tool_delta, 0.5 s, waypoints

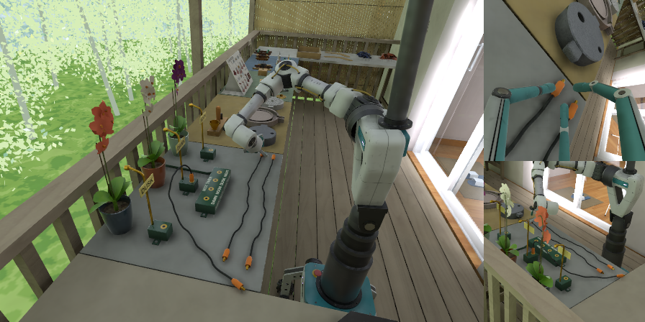R 126 706 1208, 31 62 72, 92 -39 -6, 34, tips 0 -24 200, 20 12 200, -21 12 199. Base. Camera 757, 2 54 84, 100 -4 0

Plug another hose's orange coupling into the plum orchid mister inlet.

R494497507502501498494t500504500i497499500m503499500 B500500500
